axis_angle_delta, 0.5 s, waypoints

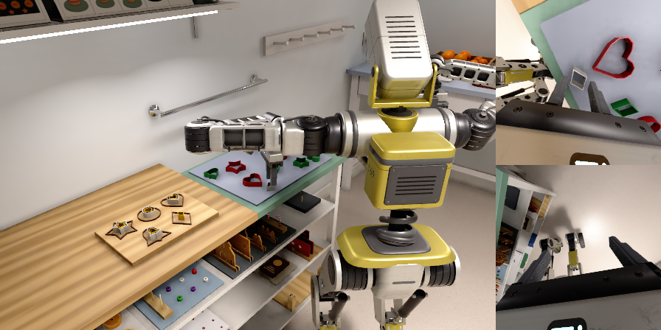R 336 -224 201, 0 0 -100, 0 -100 0, 110. L 268 308 49, 0 0 -100, 98 22 0, 39. Base. Camera -902 410 722, 88 -2 -47, -3 -100 -3

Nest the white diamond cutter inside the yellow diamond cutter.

right position: 0.0 0.0 0.0
left position: 0.0 0.1 -2.0
base: 0.0 0.0 0.0
